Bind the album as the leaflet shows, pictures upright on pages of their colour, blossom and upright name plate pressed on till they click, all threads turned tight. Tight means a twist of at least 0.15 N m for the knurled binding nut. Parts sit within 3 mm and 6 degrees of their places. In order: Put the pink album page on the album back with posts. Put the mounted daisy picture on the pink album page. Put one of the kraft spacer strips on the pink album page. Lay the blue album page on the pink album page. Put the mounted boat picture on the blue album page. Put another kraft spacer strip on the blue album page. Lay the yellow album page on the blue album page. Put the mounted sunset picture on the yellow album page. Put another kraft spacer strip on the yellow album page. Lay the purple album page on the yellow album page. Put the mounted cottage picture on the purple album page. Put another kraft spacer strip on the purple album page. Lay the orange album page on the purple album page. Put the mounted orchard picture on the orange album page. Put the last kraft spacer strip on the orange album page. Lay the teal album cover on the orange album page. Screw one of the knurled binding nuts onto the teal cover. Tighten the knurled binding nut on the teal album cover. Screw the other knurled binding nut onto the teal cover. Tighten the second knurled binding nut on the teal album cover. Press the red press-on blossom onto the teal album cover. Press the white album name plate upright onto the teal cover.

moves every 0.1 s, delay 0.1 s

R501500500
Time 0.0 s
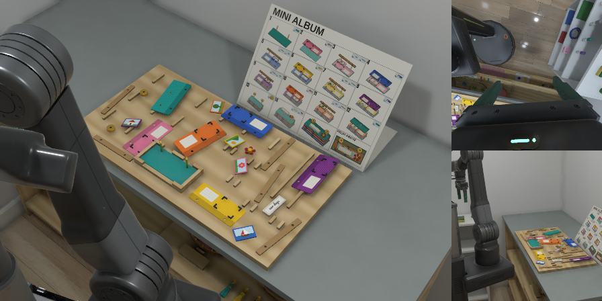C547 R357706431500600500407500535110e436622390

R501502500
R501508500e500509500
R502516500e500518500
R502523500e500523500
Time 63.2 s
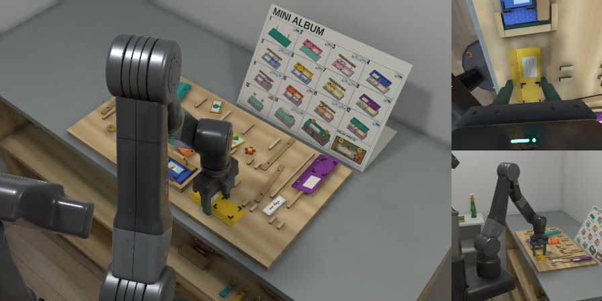C547 R494787464500600500566500575059e468648425

R499487500500498500500
R497473502500491500500
R493463506500481500500
R489466509500469500500
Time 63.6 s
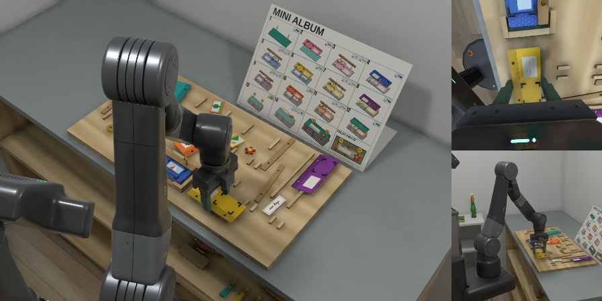C547 R493779465500600500559500581059e465644416

R486476513500459500500
R484488515500454500500
R483495516500452500500
R483500515500451501500
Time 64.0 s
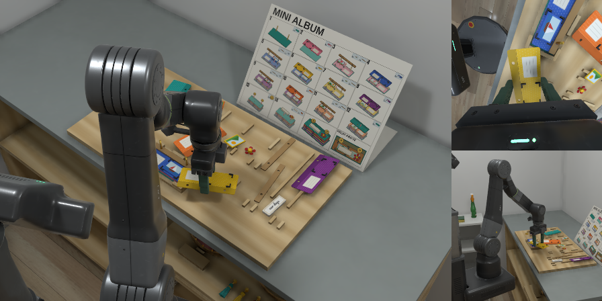C547 R487770471500600500502500600059e462643413

R483500515500451501500
R483500515500451500500
R483499516500451500500
R483500516500451500500
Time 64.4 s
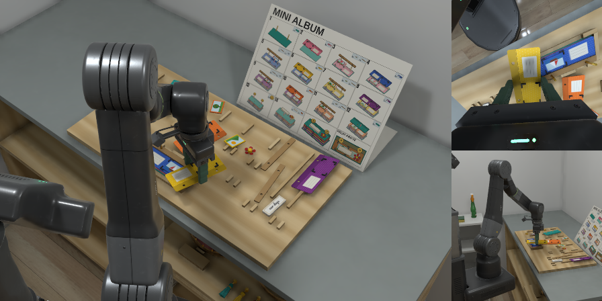C547 R480770478500600500435500576059e460645417

R483500516500451501500
R483500515500451501500
R483499515500451500500
R483499515501451500500
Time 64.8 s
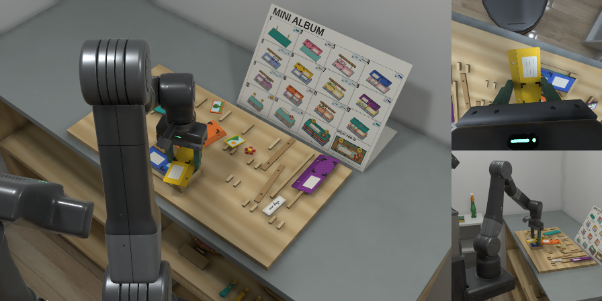C547 R473770484499600499402500522059e458646421

R483499515501451500500
R484500514500453500500
R485499514500456500500
R489500510500466501500
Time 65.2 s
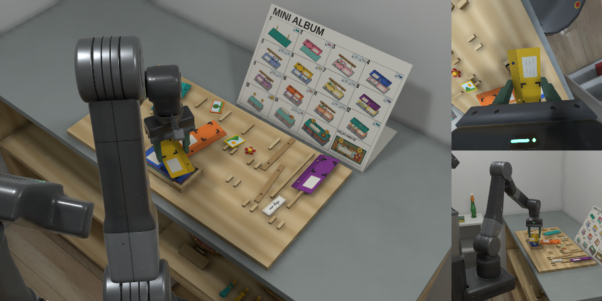C547 R465770491500600499417500445059e454648426

R493500506500478501500
R497499502501489500500
R499499501501496500500
hold
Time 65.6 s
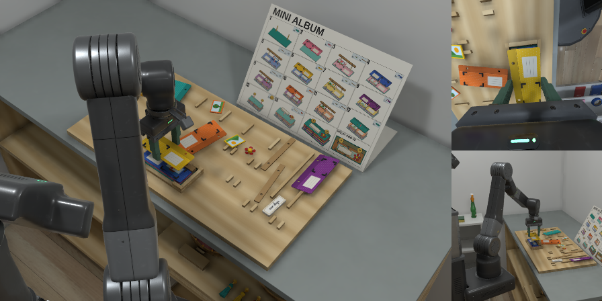C547 R463770494500600500436500423059e454648427

hold
R500499499
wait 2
R500502499
R500505499
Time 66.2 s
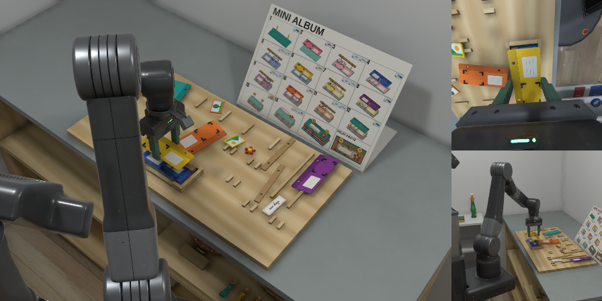C547 R463770494500600500436500423059e454648427

R500506499
R501505498
R501504498
R500505499
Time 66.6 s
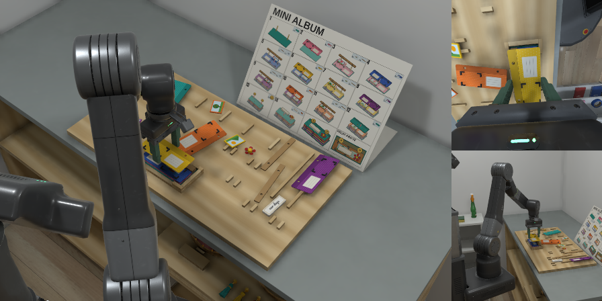C547 R463773494500600500436500423059e453649429

R500508499
R500510499
R500511499
R500511499
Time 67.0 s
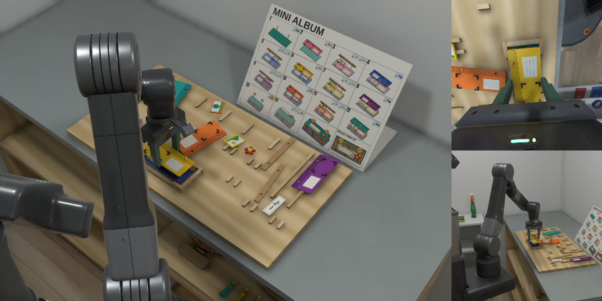C547 R463776494500600500436500423059e453650431

R500509499
R500506500
R501503499
hold
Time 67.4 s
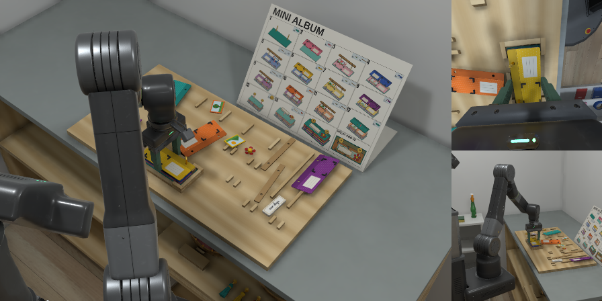C547 R463780494500600500436500423059e453652434

hold
hold
R500499499500500500510
R500499499500500500508
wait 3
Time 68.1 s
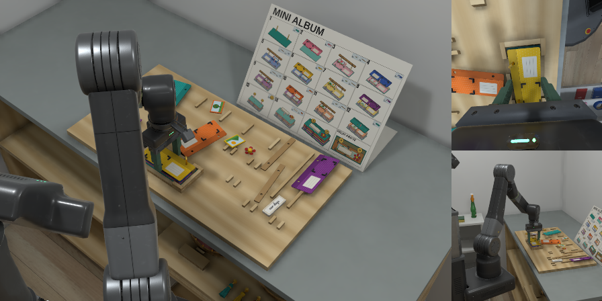C547 R463780494500600500436500423062e453652434

hold
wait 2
R500496499
R500492500
R503484501499503500500
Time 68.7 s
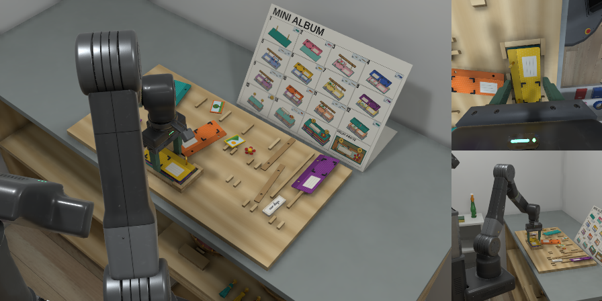C547 R463779494500600500436500423067e453652433

R507478503499508501500
R517481507499519501500
R528489513497530502475
R537498518496540502500
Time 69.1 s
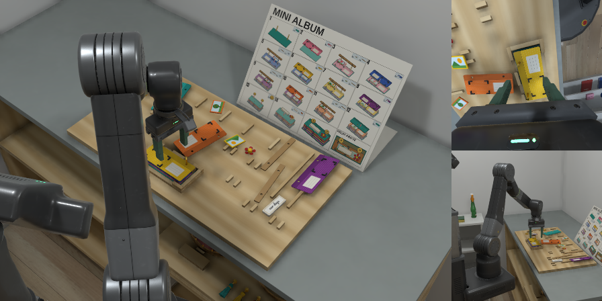C547 R469771498497600498418496443067e457651432

R542504521495546502500
R543508522494549501500
R544510522493549500500
R544511521493549500500
